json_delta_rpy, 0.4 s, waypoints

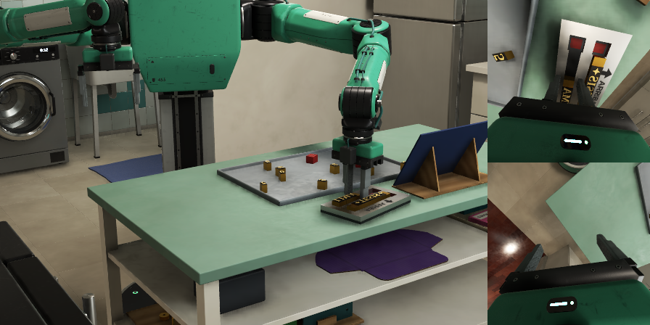R 574 -199 1100, 0 0 -100, 0 100 0, 110. L 740 349 894, -1 0 -100, 80 61 -1, 34. Base. Camera 2295 -88 1450, -95 11 -29, 12 99 -2

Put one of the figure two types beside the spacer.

{"right": {"position": {"x": -0.1, "y": 0.0, "z": 0.1}}, "left": {"position": {"x": -14.1, "y": -23.5, "z": 42.5}, "rotation": {"roll": 0.0, "pitch": 0.0, "yaw": 17.3}}, "base": {"forward": 0.0, "left": 0.1, "turn_left": 0.0}}
